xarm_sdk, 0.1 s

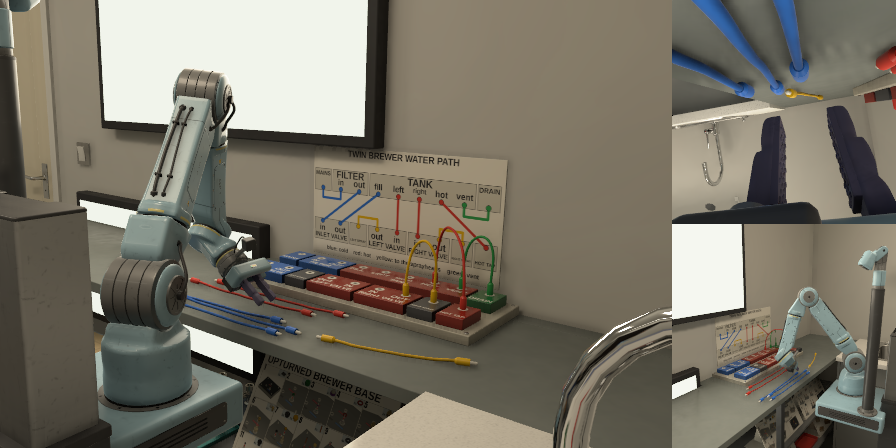R 377 35 51, 1 -79 -62, 100 2 0, 27. Base. Camera -575 -856 474, 79 58 -19, 59 -81 2
arm.set_servo_cartesian([377.2, 34.8, 51.4, 179.9, 52.0, 90.8])
arm.set_gripper_position(319)
base.move(0.0, 0.0, 0.0)

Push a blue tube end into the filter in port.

arm.set_servo_cartesian([378.2, 31.8, 49.6, 179.9, 51.8, 90.7])
base.move(0.0, 0.1, 0.0)
